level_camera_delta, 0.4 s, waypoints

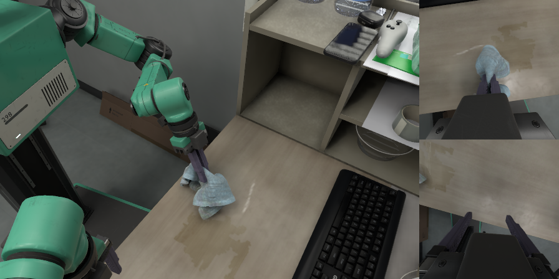R -176 556 155, 0 100 0, -37 0 -93, 80. L -9 660 464, 30 91 -28, -60 -4 -80, 6. Camera 739, 0 75 66, 100 0 0

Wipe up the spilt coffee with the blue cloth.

R500500500 L543474539500492498499
